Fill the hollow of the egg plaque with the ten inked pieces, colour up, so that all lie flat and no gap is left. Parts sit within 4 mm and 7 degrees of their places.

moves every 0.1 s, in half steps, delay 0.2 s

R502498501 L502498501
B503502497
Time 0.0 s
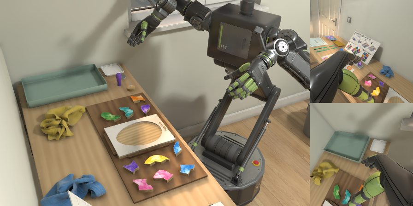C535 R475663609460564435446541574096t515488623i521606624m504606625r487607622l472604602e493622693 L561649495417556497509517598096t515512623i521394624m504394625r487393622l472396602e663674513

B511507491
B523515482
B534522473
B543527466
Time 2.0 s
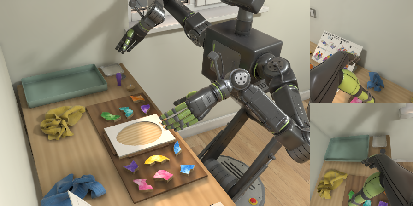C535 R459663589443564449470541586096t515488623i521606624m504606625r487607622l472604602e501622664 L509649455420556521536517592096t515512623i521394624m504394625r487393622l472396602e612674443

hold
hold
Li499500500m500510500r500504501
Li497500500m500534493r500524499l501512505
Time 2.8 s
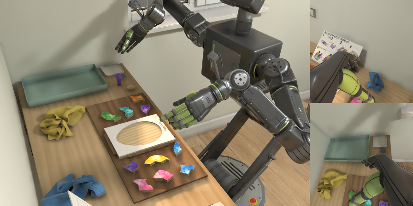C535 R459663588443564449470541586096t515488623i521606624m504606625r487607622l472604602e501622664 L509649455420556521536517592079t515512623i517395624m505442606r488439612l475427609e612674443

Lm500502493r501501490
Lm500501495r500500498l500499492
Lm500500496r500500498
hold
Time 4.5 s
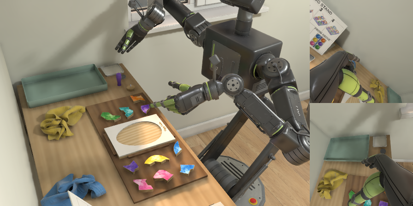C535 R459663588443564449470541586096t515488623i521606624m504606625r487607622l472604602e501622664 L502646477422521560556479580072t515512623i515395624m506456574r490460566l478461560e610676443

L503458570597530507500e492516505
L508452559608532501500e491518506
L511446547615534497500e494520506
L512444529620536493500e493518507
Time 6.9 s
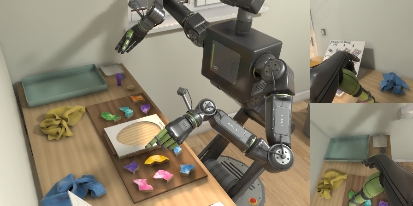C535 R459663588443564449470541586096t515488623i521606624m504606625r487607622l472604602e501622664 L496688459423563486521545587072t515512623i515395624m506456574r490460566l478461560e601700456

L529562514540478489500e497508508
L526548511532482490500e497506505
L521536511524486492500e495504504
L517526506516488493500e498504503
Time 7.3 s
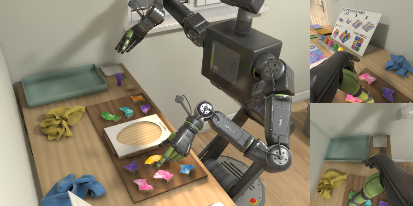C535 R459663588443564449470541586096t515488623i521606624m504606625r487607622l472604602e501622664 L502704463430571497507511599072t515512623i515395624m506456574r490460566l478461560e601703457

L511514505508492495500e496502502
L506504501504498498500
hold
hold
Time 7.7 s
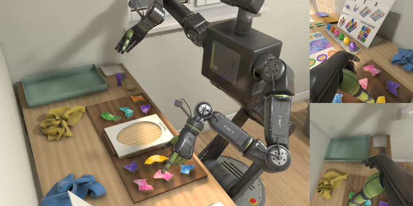C535 R459663588443564449470541586096t515488623i521606624m504606625r487607622l472604602e501622664 L505710464433574500500500600072t515512623i515395624m506456574r490460566l478461560e600704458

hold
hold
hold
L503496499
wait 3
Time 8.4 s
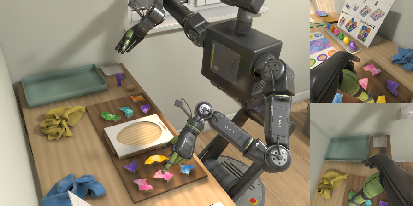C535 R459663588443564449470541586096t515488623i521606624m504606625r487607622l472604602e501622664 L505709464433574500500500600072t515512623i515395624m506456574r490460566l478461560e600703458

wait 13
L502504501t500491502i500515502
L502510501t500488502i500517502
L503522499t500487501i500514501
L503532499t500490500i500511500
L503536499499500502500t500491500i500510500
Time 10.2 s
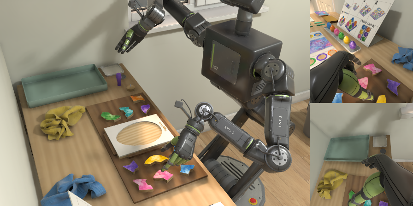C535 R459663588443564449470541586096t515488623i521606624m504606625r487607622l472604602e501622664 L505711464433574500500500600055t515502625i515410626m506456574r490460566l478461560e601704458

L503536499t500490500i500504500
L503528499t500491500i500504500
L502516501t500498500i501506500r500500499l500500499
Lt501486498i502520496m500500497r500500497l501499498
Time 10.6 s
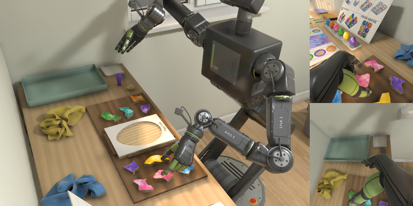C535 R459663588443564449470541586096t515488623i521606624m504606625r487607622l472604602e501622664 L505719464433574500500501600038t515490625i515419626m506456574r490460566l478461560e604706460

L500500500t500498500i500499500m500501500r500501500l501500500
Lm500500501r500500501
Lt499504500i499490501l500500501
L503500499
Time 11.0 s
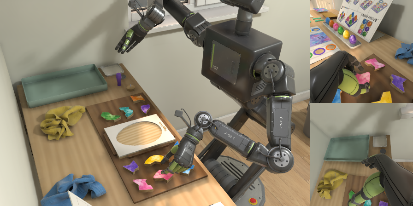C535 R459663588443564449470541586096t515488623i521606624m504606625r487607622l472604602e501622664 L505721464433574500500501600025t516482625i516427625m506457573r490460565l479461559e605707460

L503506499
L501512498
L500524500500498500500e503502502
L500532500t500494500i500505500
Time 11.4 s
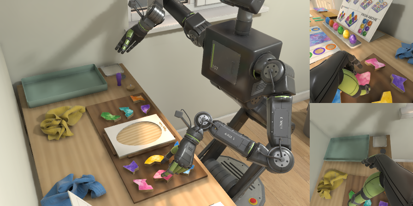C535 R459663588443564449470541586096t515488623i521606624m504606625r487607622l472604602e501622664 L505722464433574500500501600031t515485624i515421625m506456574r490460566l479461560e605707461

L502528501
L503520499
L503508499t500496500i500504500
Lt500496500i500504500
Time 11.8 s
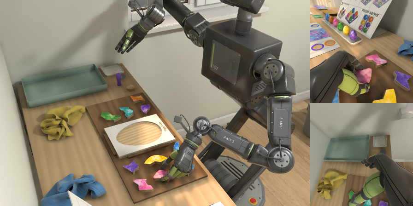C535 R459663588443564449470541586096t515488623i521606624m504606625r487607622l472604602e501622664 L505728464433574499500501600025t515480624i515425625m506456574r490460566l479461560e606708462

Lt500499500i500502500
Lt500495499i500506499m500500498r500500498l500500498
L500500500t501490498i501510498m500500497r500500497
Lt501489498i501510498m500500497r500500497l501500497
Lt501488498i501512498m500500497r500500497
Lm500500497r500500497l501499497
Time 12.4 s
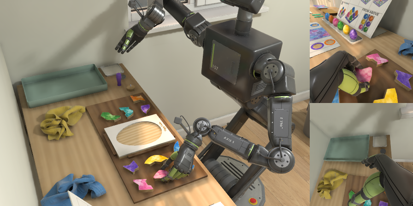C535 R459663588443564449470541586096t515488623i521606624m504606625r487607622l472604602e501622664 L505728464433574499500501600022t515478624i515427625m506456573r490460564l479461558e607709462

Lm500500497r500500497
Lm500500497r500500497l500500498
Lm500500497r500499497l500500498
hold
Lt500489498m500500497r500499498l500499498
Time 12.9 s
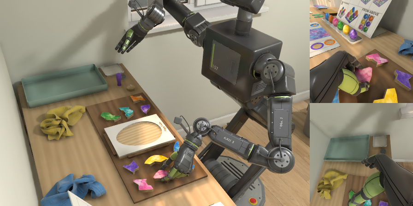C535 R459663588443564449470541586096t515488623i521606624m504606625r487607622l472604602e501622664 L505728464433574499500501600021t515478624i515428625m506456567r490460560l479460554e606709462

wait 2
L502480501m500499498r499499499l500499499
L501458503
L496438510500504500500
L496438521500508500500r500499499e475484487
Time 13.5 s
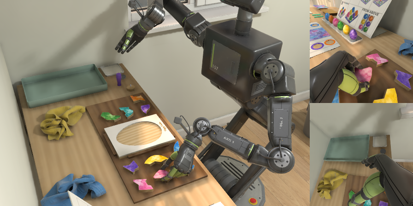C535 R459663588443564449470541586096t515488623i521606624m504606625r487607622l472604602e501622664 L505727464433574499500501600022t515478624i515428625m506456564r490459557l478459552e606709462

L490454543500516500500e474490493
L484476563500522500500e476500504
L480490577500526500500e474508512
L478496583499530502500e474510515
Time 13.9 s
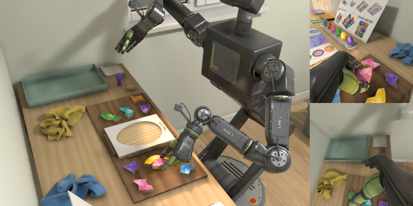C535 R459663588443564449470541586096t515488623i521606624m504606625r487607622l472604602e501622664 L503716469433574504506501600022t515478624i515428625m506455562r490457556l478458551e601706460

L478500588502532501500e472510515
L478498588502530501500e469508516
L479498586500530500500e467508519
L479498586500530500500e466506521
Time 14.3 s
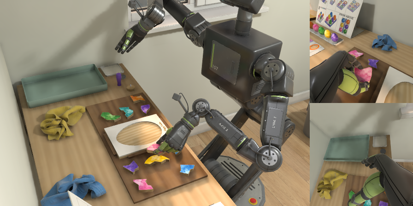C535 R459663588443564449470541586096t515488623i521606624m504606625r487607622l472604602e501622664 L498715488435574518527501596022t515478624i515428625m506455562r490457556l478458551e595708463

L479498586500532500500e464506520
L476498587502532501500e461504521
L476504587502530501500e462504523
L477512585500530500500e467506526
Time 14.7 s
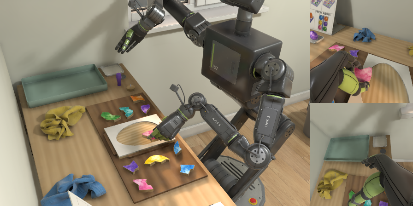C535 R459663588443564449470541586096t515488623i521606624m504606625r487607622l472604602e501622664 L493715507441574532548501588022t515478624i515428625m506455562r490457556l478458551e587710467

L481522580499528502500e474508526
L483530569501524503500e481510523
L487526551502518501500
L494518529500512500500
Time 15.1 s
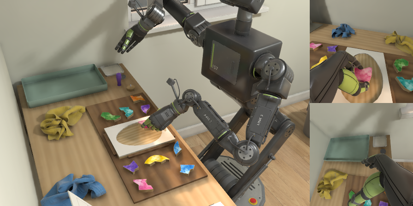C535 R459663589443564449470541586096t515488623i521606624m504606625r487607622l472604602e501622664 L488718527449574544566501575022t515478624i515428625m506455562r490457556l478458551e580711473

L499508513500506500500
hold
hold
hold
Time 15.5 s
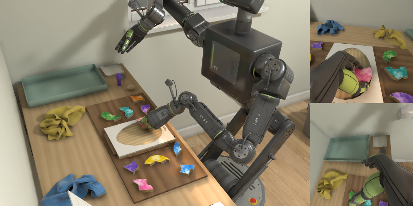C535 R459663588443564449470541586096t515488623i521606624m504606625r487607622l472604602e501622664 L486723535454574549573501568022t515478624i515428625m506455562r490457556l478458551e578712476

hold
L503496499
L504496498
hold
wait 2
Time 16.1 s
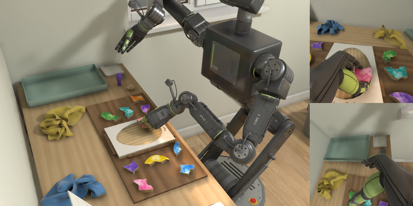C535 R459663589443564449470541586096t515488623i521606624m504606625r487607622l472604602e501622664 L486722534454574549573501568022t515478624i515428625m506455562r490457556l478458551e578712476

hold
L500502500
L499504502501500503500
L499506502
L500506500501502503500
L500506500
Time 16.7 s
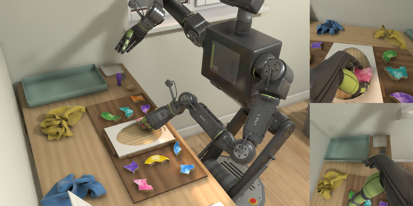C535 R459663588443564449470541586096t515488623i521606624m504606625r487607622l472604602e501622664 L486723535453573549573502568022t515478624i515428625m506455562r490457556l478458551e578713476

L501506498
L502502501
hold
L502498501
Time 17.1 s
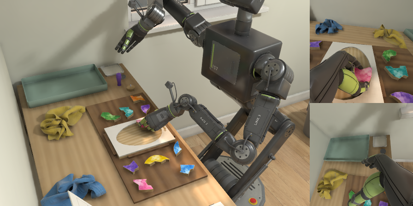C535 R459663588443564449470541586096t515488623i521606624m504606625r487607622l472604602e501622664 L485725535453573549574502567022t515478624i515428625m506455562r490457556l478458551e579713476

Lt500494499i501506499
Lt499500500i500501500
Lt500502500i500498500
Lt500504500i500496500
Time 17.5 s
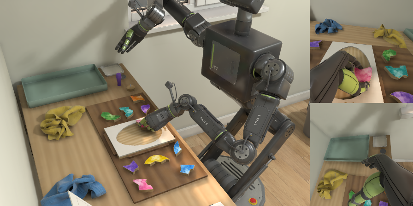C535 R459663589443564449470541586096t515488623i521606624m504606625r487607622l472604602e501622664 L485725535453573549574502567022t515479624i515427625m506455562r490457556l478458551e579713476

Lt501506500i500494500m500501503r500501502l500501501
Li500496500m500501507r500503503l500500503
Lm500501508r500502506l500501503
Lt500501500m500500506r500501504l501502506
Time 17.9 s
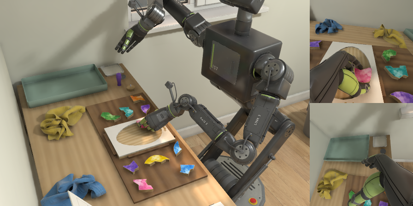C535 R459663588443564449470541586096t515488623i521606624m504606625r487607622l472604602e501622664 L485725535453573549574502567030t515484625i515422625m506456564r490458557l478459552e579713476

Lm500500505r500500503
Lr500500502l500500503
Lr500500502l500500502
Lt500499500m500500501r500500502
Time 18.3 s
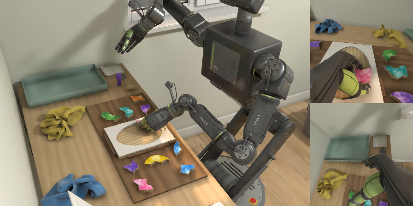C535 R459663588443564449470541586096t515488623i521606624m504606625r487607622l472604602e501622664 L485725535453573549574502567032t515486625i515421625m506456573r490460562l479461558e579713476

Lr500500502
Rm500499500 Lr500500502
Ri498500500m500485500r500492501l500499501
Ri496500500m500453485r500462496l502480507
Ri495500500m501446465r502438471l505448498
Rm502460454r503448450l507438471
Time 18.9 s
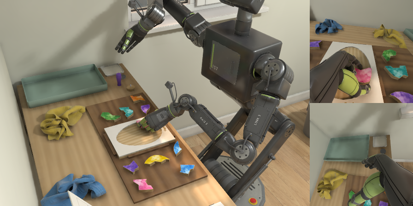C535 R459663588443564449470541586096t515488623i520606624m504595625r487600622l472603603e501622664 L485725535453573549574502567031t515485625i515421625m506456574r490460566l478461559e579713476

Ri498500500m502484466r503476452l505461452
Rl502488464
Rm501499495l500501484
hold
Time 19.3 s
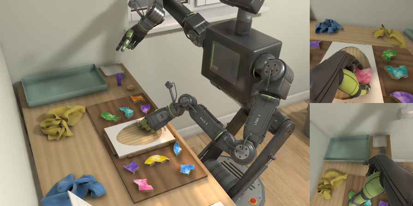C535 R459663588443564449470541586072t515488623i516605624m506544577r490540571l479538569e501622664 L485725535453573549574502567031t515485625i515421625m506456574r490460566l478461559e579713476

Rr500500499l500501497 L503474499
L501430498e469476493
L503390492e454458487
L508366484500498500500e446446485
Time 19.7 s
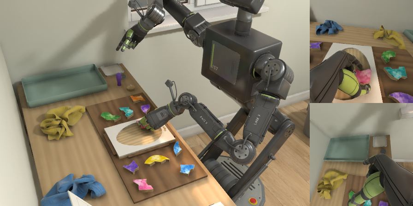C535 R459663588443564449470541586072t515488623i515606624m507544575r490540566l478539560e501622664 L486721535453573549574502568031t515485625i515421625m506456574r490460566l478461559e579713476

L518380467502494501500e464452478
L531430444503490502500e507474467
L539474423503486502500e548494457
L544492412504486505500e571500455
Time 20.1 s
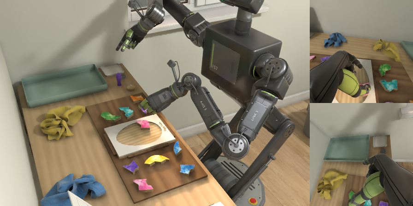C535 R459663589443564449470541586072t515488623i515606624m507544575r490540566l478539560e501622664 L488696530451572548572502570031t515485625i515421625m506456574r490460566l478461559e569703472

L545498410504486505500e582500452
L545502410504484505500e587498455
L543500409504484505500
L545500410505484503500
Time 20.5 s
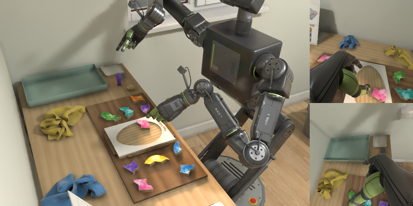C535 R459663588443564449470541586072t515488623i515606624m507544575r490540566l478539560e501622664 L497695511444569545563502577031t515485625i515421625m506456574r490460566l478461559e583702463

L546500408505484503500
L546500408504484505500e598472472
L545502410504484505500e600464476
L543506409504484505500e601460483
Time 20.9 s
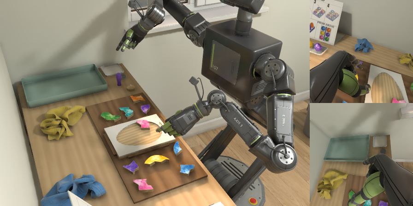C535 R459663588443564449470541586072t515488623i515606624m507544575r490540566l478539560e501622664 L506695491436566540554501584031t515485625i515421625m506456574r490460566l478461559e603700455

L541512412504484505500e595460491
L538520420502484504500e586460495
L530518436502488504500
L520514456501492503500
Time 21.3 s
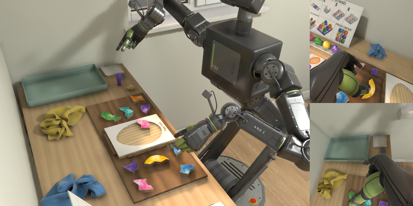C535 R459663588443564449470541586072t515488623i515606624m507544575r490540566l478539560e501622664 L515697472430563534543500590031t515485625i515421625m506456574r490460566l478461559e625692451

L512508477
L505504492
L501500498
hold
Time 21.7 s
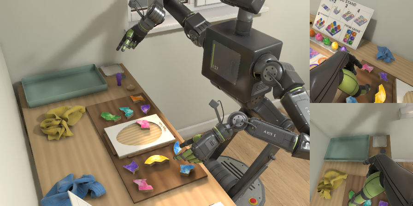C535 R459663588443564449470541586072t515488623i515606624m507544575r490540566l478539560e501622664 L518700463427561531539500592031t515485625i515421625m506456574r490460566l478461559e635686451

hold
hold
hold
L499500502
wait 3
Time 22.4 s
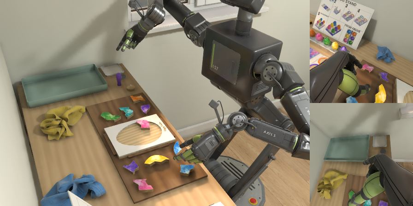C535 R459663588443564449470541586072t515488623i515606624m507544575r490540566l478539560e501622664 L518700463427561531539500592031t515485625i515421625m506456574r490460566l478461559e635686451

hold
R504504498498500496500
R510512492491498492500
R514518485485498486500
R522524481479498480500
R529530476474498474500e503520514
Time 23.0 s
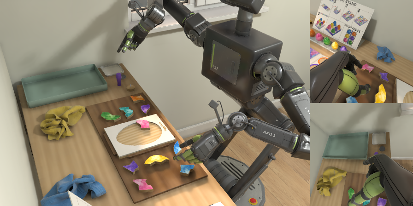C535 R461665587446564446471546584072t515488623i515606624m507544575r490540566l478539560e501623664 L518700463427561531539500592031t515485625i515421625m506456574r490460566l478461559e635686451

R537534467468498468500
R547530459462498462500
R555526454455500455500
R559516447448502451500
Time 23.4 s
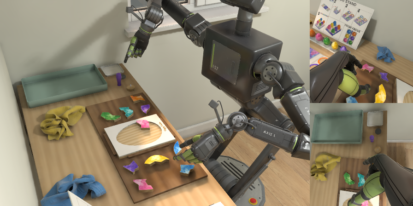C535 R468671580460562432482567572072t515488623i515606624m507544575r490540566l478539560e501627666 L518700463427561531539500592031t515485625i515421625m506456574r490460566l478461559e635686451

R565502442442506445500e506546520
R567486438437508439500e511548524
R564466436433512434500e510556522
R554444440429518429500
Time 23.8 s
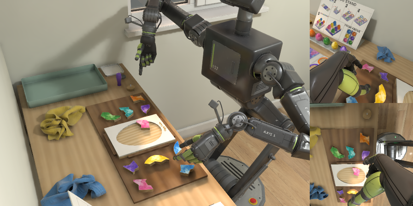C535 R482673568477543412515590540072t515488623i515606624m507544575r490540566l478539560e501636670 L518700463427561531539500592031t515485625i515421625m506456574r490460566l478461559e635686451

R539424449427522424500
R520408461426526418500
R496400476425530413500
R470398495424532407500
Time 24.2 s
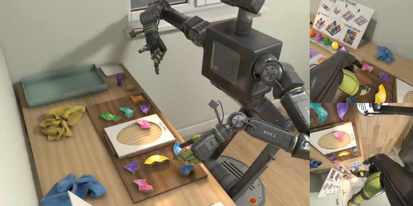C535 R492659555477505403564576489072t515488623i515606624m507544575r490540566l478539560e503649675 L518700463427561531539500592031t515485625i515421625m506456574r490460566l478461559e635686451

R444406514427534402500
R420422533430536397500e526578504
R405450547434538398500e528576501
R394482556442538397500
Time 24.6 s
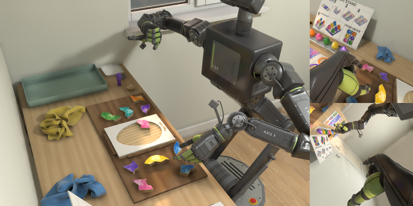C535 R483637556447482417585500447072t515488623i515606624m507544575r490540566l478539560e507664677 L518700463427561531539501592031t515485625i515421625m506456574r490460566l478461559e635686451

R392514562448538399500
R401544563456536401500e529564492
R416572558465534405500e526560488
R434594548475532409500e524554489
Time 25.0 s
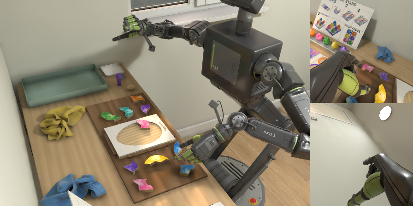C535 R460636569421505439538426444072t515488623i515606624m507544575r490540566l478539560e512679677 L518700463427561531539500592031t515485625i515421625m506456574r490460566l478461559e635686451

R455608542481528413500e523548486
R476614535487524419500e522542488
R496616528494522423500e519536488
R514614523499518426500e517532487
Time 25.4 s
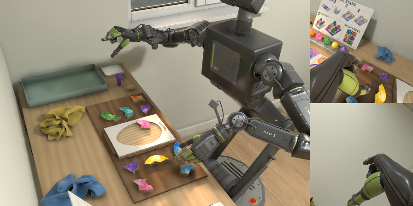C535 R447659580427548451472414458072t515488623i515606624m507544575r490540566l478539560e518690674 L518700463427561531539501592031t515485625i515421625m506456574r490460566l478461559e635686451

R529606518502512433500e516528489
R541598514504508437500e515524491
R549588512508506441500e511520493
R553578510510502447500e511518490
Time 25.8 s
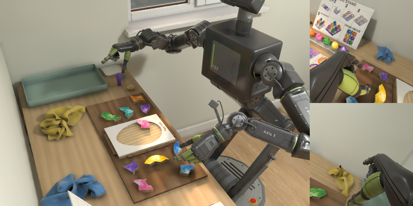C535 R452684584456579457428441465072t515488623i515606624m507544575r490540566l478539560e522698672 L518700463427561531539500592031t515485625i515421625m506456574r490460566l478461559e635686451

R554566508508500453500e510516492
R554554508507498459500e510512492
R552544507508498465500e507512493
R545534504507498469500e504510493
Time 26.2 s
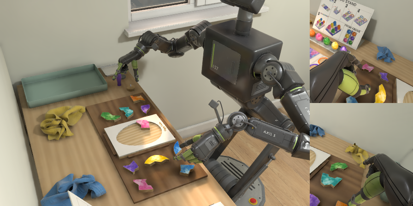C535 R464701587488592462411474463072t515488623i515606624m507544575r490540566l478539560e526703670 L518700463427561531539500592031t515485625i515421625m506456574r490460566l478461559e635686451

R537526504506496475500e503506495
R528520504504496482500e502504497
R520512503505498489500e501504498
R511504502501500494500
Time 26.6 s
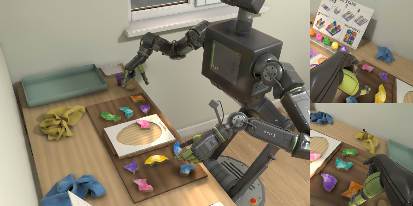C535 R474709588509594467408495461072t515488623i515606624m507544575r490540566l478539560e527705668 L518700463427561531539501592031t515485625i515421625m506456574r490460566l478461559e635686451

hold
hold
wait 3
R498498499
hold
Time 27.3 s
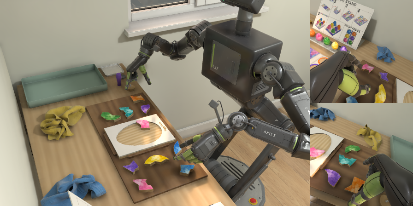C535 R477710588513594468408499460072t515488623i515606624m507544575r490540566l478539560e528706668 L518700463427561531539501592031t515485625i515421625m506456574r490460566l478461559e635686451

hold
R485504502t500502501i500498501
R472510504t500512502i500489502
R469522504t500512501i500488501
